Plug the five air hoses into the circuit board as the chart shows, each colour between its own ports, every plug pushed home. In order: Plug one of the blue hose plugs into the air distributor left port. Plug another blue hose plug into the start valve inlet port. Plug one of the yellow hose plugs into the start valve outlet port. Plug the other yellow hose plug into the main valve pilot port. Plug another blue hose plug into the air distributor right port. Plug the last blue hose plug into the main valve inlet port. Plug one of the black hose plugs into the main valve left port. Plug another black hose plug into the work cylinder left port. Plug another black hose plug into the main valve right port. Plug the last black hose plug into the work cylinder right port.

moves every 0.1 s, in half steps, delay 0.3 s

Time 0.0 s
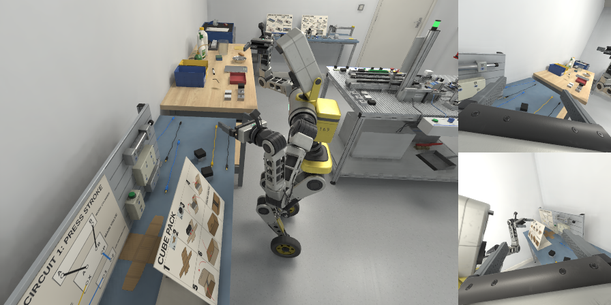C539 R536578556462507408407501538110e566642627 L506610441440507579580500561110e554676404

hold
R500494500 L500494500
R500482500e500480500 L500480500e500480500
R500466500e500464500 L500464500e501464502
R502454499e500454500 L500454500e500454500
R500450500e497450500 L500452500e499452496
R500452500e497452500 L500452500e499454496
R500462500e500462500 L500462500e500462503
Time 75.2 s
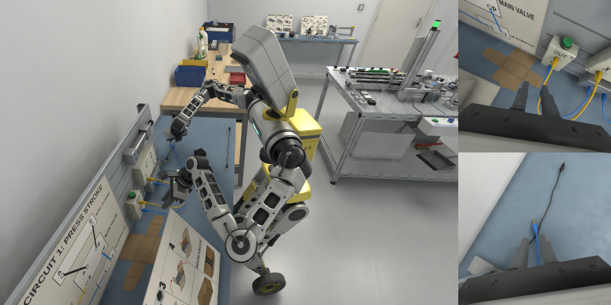C539 R427689513468580551585500553024e479625545 L445669385440579488480500598024e513648333

R500500500
hold
hold
R489524509505502506500
R480544520511502509500e488516484
R480548526510502505500e491514487
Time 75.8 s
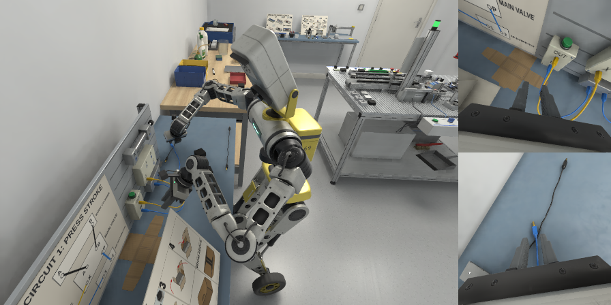C539 R425692515468580551585500553024e480626545 L445669385440579488480500598024e513648333

R483538523e496512493
R487528519e502510499
R491518514e501502502
R495508507e501502502
Re501502502
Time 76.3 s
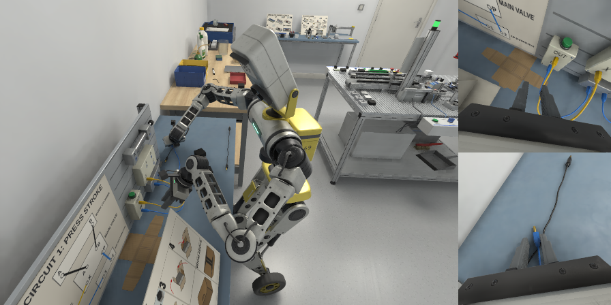C539 R421703521466575556586500552024e478630543 L445669385440579488480500598024e513648333

R500504503
hold
R500504503500500500476
hold
hold
hold
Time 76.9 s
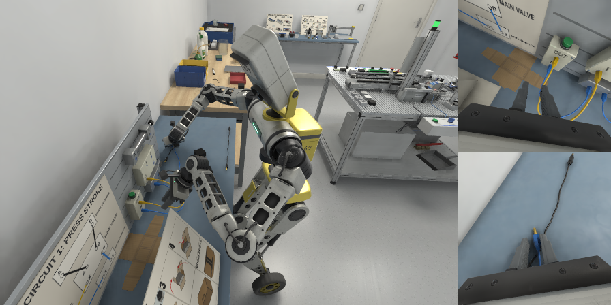C539 R420703522466575556586500552024e478630543 L445669385440579488480500598024e513648333

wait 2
R499482493498496501500
R501460483498492501500
R510448462501484502500
R520452440503474500500
R524460424503468500500
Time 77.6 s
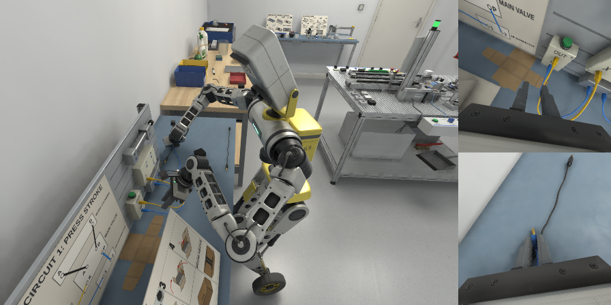C539 R420701521464575555584500554012e479629544 L444669385440579488480500598024e513648333

R527470415501466502500e485486486
R529472411501466502500
R532470409501466502500
R533468407500468503500
R532466409500468503500
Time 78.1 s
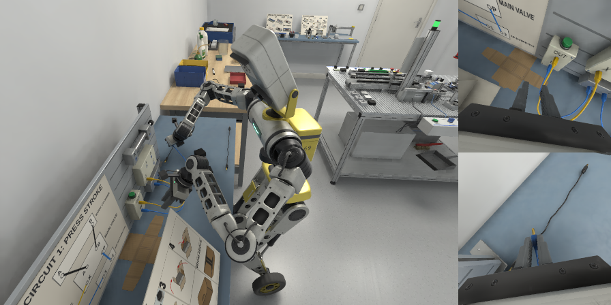C539 R427690503450574545567500574012e476625541 L445669385440579488480500598024e513648333

R529466408500468503500
R526468405500468500500e469486453
R523466405500468500500
R519464406500468500500
R515464405500466497500
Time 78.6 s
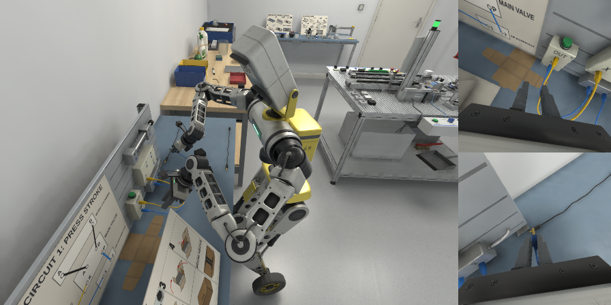C539 R435681477437573528541501591012e469624531 L445669385440579488480500598024e513648333

R509464407500466497500
R496470413499470498500e484480451
R481478426499474498500e487480461
R468492454500482500500
R465502478500492500500
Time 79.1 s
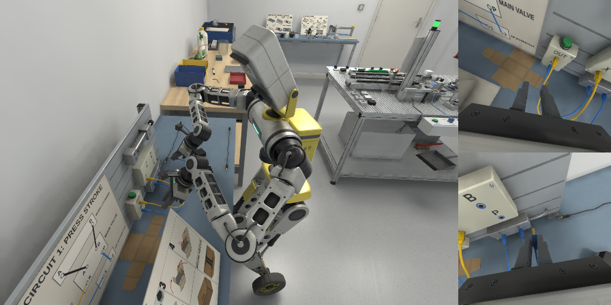C539 R439671452432573508512500599012e463619516 L445669385440579488480500598024e513648333

R476504494
hold
hold
hold
R486500502500498500500
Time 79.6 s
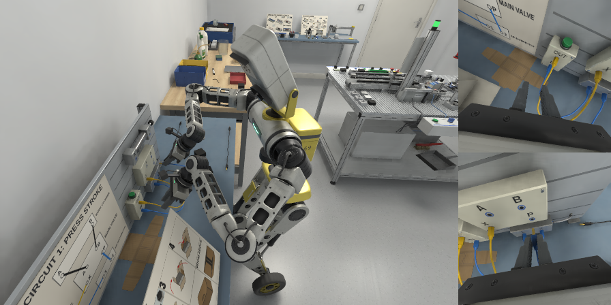C539 R433670443433574500501500600012e462618513 L445669385440579488480500598024e513648333

R473498502
R470498505
R473498502
R474498501
R476498500501500502500
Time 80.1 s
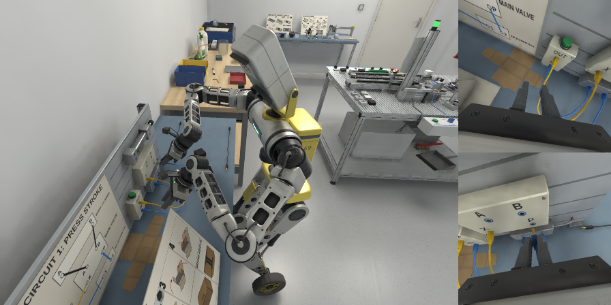C539 R428669443433574500500500600012e462618515 L445669385440579488480500598024e513648333

R473498502
R472498501
R470500502498500507500
R467502502499500511500
R467502502
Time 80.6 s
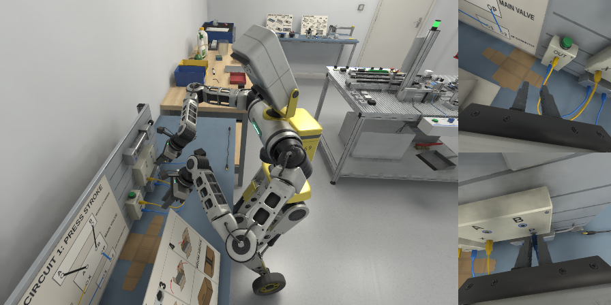C539 R424669443434575500500499600012e462618514 L445669385440579488480500598024e513648333

R474502501499502508500
hold
R476502503500500506500
R489500502500498503500
R498500501500500500500
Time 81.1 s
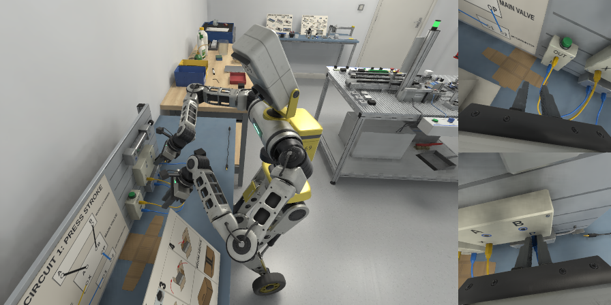C539 R423670443431573500500500600011e462619514 L445669385440579488480500598024e513648333

R500498500
hold
hold
R500500500500500500513
hold
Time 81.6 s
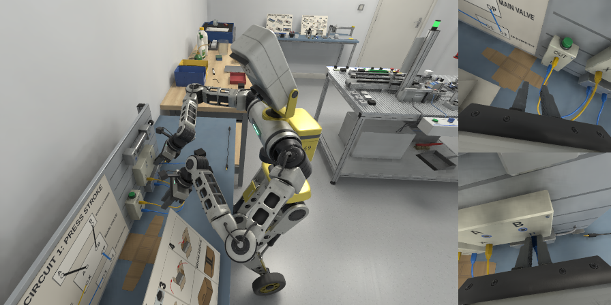C539 R423670443432573500500500600011e462619515 L444669385440579488480500598024e513648333

hold
hold
R507488499 L506492495500504500500
R518466500e503476503 L519480486500512497500
R531446505500494500500e506464519 L533464474502520496500
R542434514500486497500 L546452465500526494500
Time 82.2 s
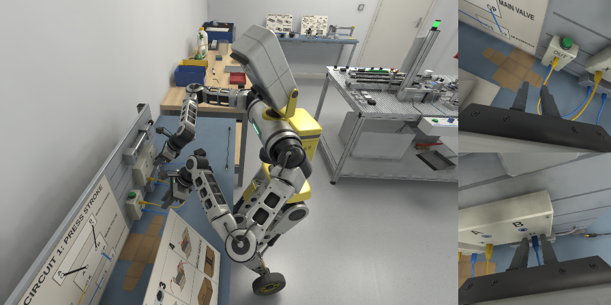C539 R423669443432573500500500600024e462618515 L445669385440579488481500598024e514647332

R538444531500474494500 L555444463499532493500
R524468548499460493500 L562440462498534491500
R511492562499452490500 L567440455498530491500
R505506567499452490500 L566442442498520491500
R504514568501452492500 L560458426498510494500
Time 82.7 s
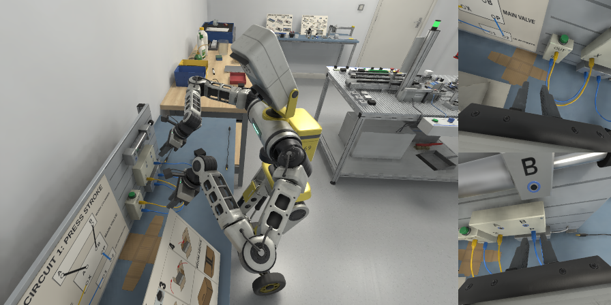C539 R431656448434575490485500599024e468611529 L456657377443582501503501600024e528637320

R502518572502450493500 L554482413499506498500
R498522574503454495500 L550502408501506502500
R493526575502458496500 L547514414502508506500e664394511
R489532579502460496500 L542520418504510507500e640398532
R480540584503460497500 L539522420504512510500e611426542
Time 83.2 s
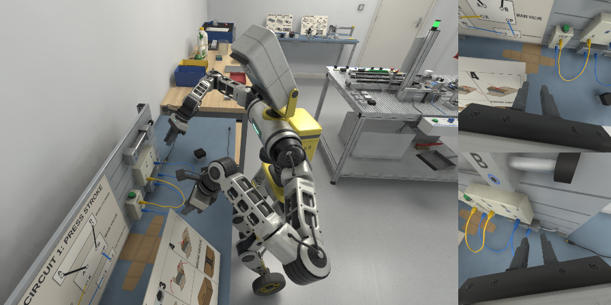C539 R432658467452580464443503582024e489615555 L473647358447584508518502598024e561620312

R473550582503460500500 L536524429504512510500
R471554579500458503500 L528518444502510506500
R474556573497456505500 L518514463501506504500
R477558565494454508500 L510508484
R484562551491456508500
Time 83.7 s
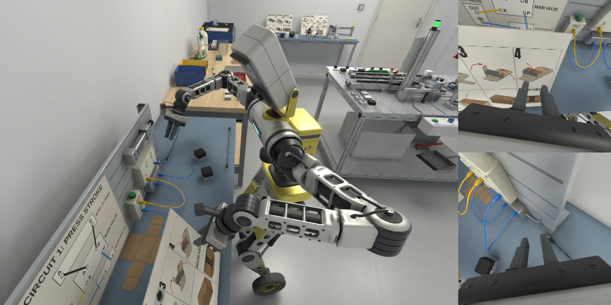C539 R427669489470581450417504556024e500619561 L484653337442580516527500596024e588602321

R488568529491460508500
R492568509492468507500e461522476
R494556490495480504500
R493538482
R498520489500498500500
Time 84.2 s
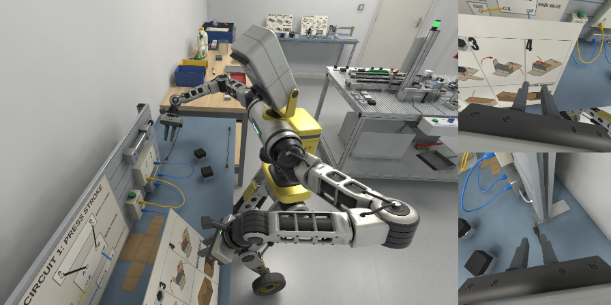C539 R422686502488575435402501520024e494625558 L486654334441579518529500596024e590602322

R500506497
hold
hold
R496520480501498502500
R493538461504496502500
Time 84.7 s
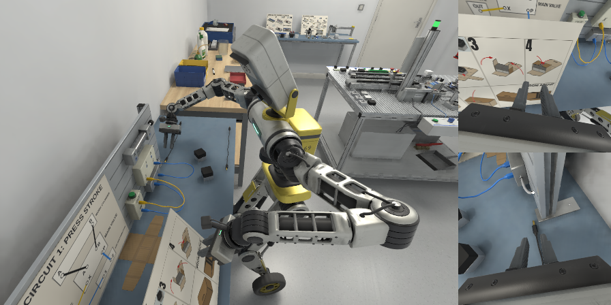C539 R421693500491574433401500514024e491627555 L486654334441579518529500596024e590602322

R493542458
R494536468
R496528477
R498518483
R498508491
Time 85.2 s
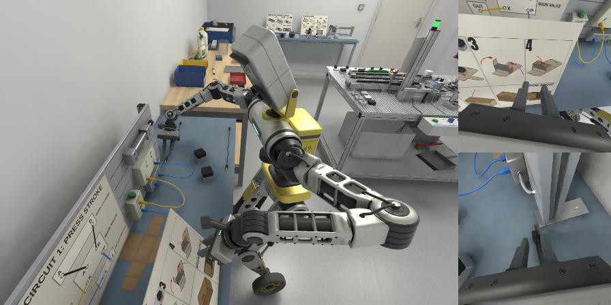C539 R420701492492575434401500512024e486630551 L486654334441579518529500596024e590602322

hold
hold
hold
R500500500500500500476
hold
hold
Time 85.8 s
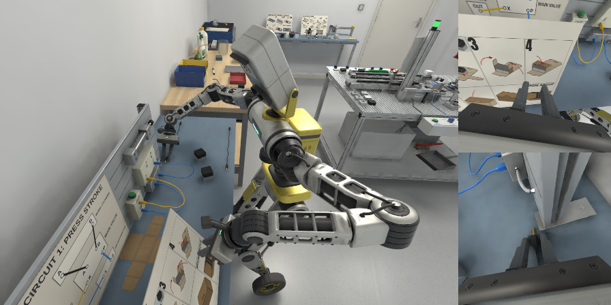C539 R420704490491575434401500512024e485632550 L486654334441579518529500596024e590602322

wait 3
R504476499500502500500
R510450499500506500500
R523428499500514500500 L502500499
R536420493500522500500
R546418483502530499500
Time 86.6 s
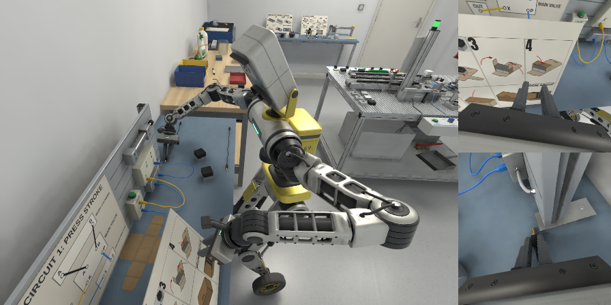C539 R420700489491575435401500514012e487629552 L486654334441579518529500596024e590602322

R550424472502534499500
R544430453502538499500
R534438436500538497500
R520446419499536498500
R508454408500534500500e444484466
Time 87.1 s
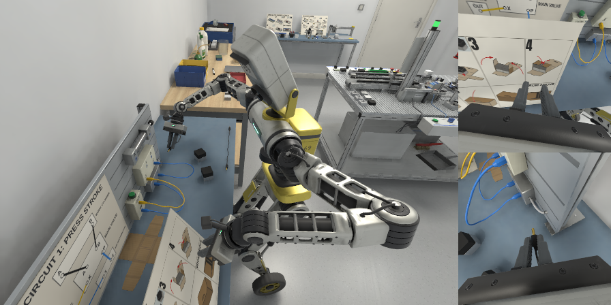C539 R431679485474576440408499538012e500620562 L486654334441579518529500596024e590602322

R497462402500534500500e420482448
R491466399497534500500e411480432
R489470399496534501500
R488472401498534501500
R492476403498536501500
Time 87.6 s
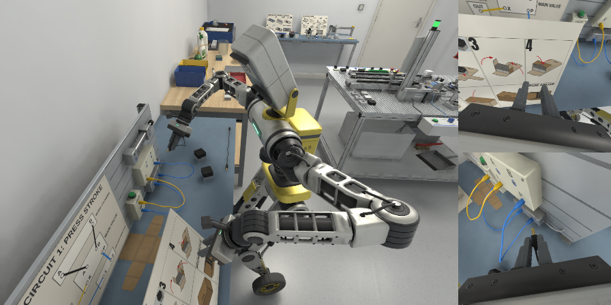C539 R434666461457576452425499566012e485616551 L486654334441579518529500596024e590602322

R496478408497540500500
R503480421497544500500
R512482434498546501500
R522484452498548501500e471484390
R524488466500548500500e481484402
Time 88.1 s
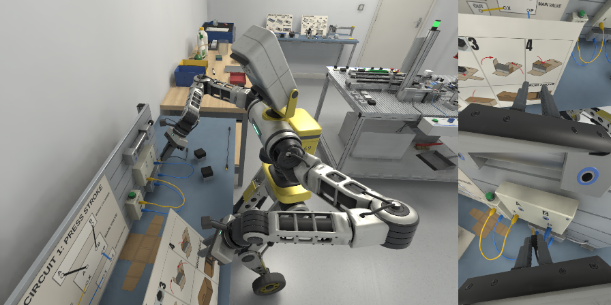C539 R433659435442575468452500587012e465613521 L486654334441579518529500596024e590602322

R514496483502546499500e490490419
R501502492500540497500
R482508497499526498500
R470510502500514500500
R479508503
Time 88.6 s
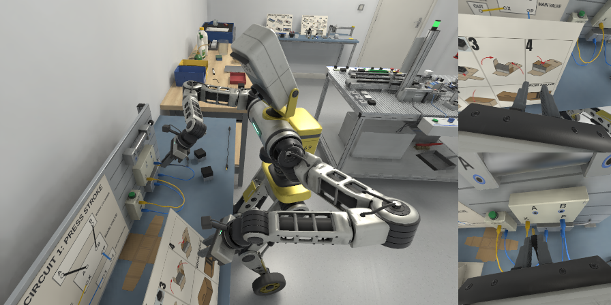C539 R437657425434575496493499600012e460610497 L486654334441579518529500596024e590602322

hold
L500500500
R500500500
hold
hold
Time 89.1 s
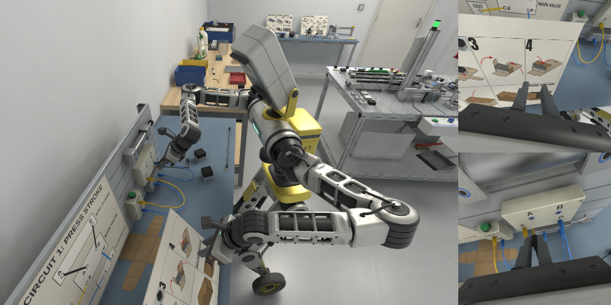C539 R433658425434575502503500600012e460611495 L486654334441579518529500596024e590602322

hold
R483498502499502498500
R469496504499504498500
R467498505
R473498502
